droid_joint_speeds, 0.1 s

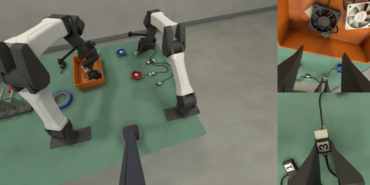R joints 5 58 42 82 73 91, 537 -164 34, -7 29 -96, 100 8 -5, 23. L joints 20 23 79 69 75 -61, 427 158 109, 6 -30 -95, 99 13 2, 71. Camera -97 -15 627, 46 -11 -88, -23 -97 0

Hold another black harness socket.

[0.10, -0.23, 0.11, 0.07, -0.26, 0.00, 0.75, 0.14, -0.03, 0.00, -0.75, -0.65, 0.62, 0.39]
